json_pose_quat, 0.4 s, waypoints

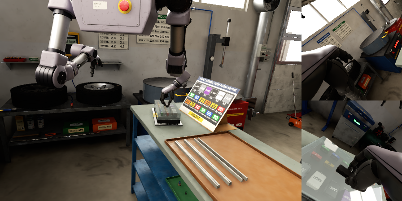R 502 -176 100, 1 2 -100, -26 97 1, 12, tips 15 32 124, 22 59 125, 5 59 125, -12 43 56, -28 40 51. L 407 288 310, 47 8 -88, -88 10 -46, 96, tips 15 12 123, 26 -105 124, 5 -106 125, -16 -106 122, -40 -102 103. Base. Camera -771 -263 508, 94 15 -29, 17 -98 5
{"right": {"position": [0.502, -0.176, 0.100], "rotation": [0.004, -0.129, 0.992, 0.008], "gripper": 0.012, "thumb": [0.015, 0.032, 0.124], "index": [0.022, 0.059, 0.125], "middle": [0.005, 0.059, 0.125], "ring": [-0.012, 0.043, 0.056], "little": [-0.028, 0.040, 0.051]}, "left": {"position": [0.407, 0.288, 0.310], "rotation": [0.207, -0.657, 0.713, -0.135], "gripper": 0.096, "thumb": [0.015, 0.012, 0.123], "index": [0.026, -0.105, 0.124], "middle": [0.005, -0.106, 0.125], "ring": [-0.016, -0.106, 0.122], "little": [-0.040, -0.102, 0.103]}, "base": [0.000, 0.000, 0.000]}

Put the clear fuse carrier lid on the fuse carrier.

{"right": {"position": [0.505, -0.176, 0.100], "rotation": [0.005, -0.128, 0.992, 0.007], "thumb": [0.015, 0.031, 0.124], "index": [0.022, 0.060, 0.125], "middle": [0.005, 0.060, 0.125], "little": [-0.027, 0.040, 0.051]}, "left": {"position": [0.408, 0.288, 0.310]}}
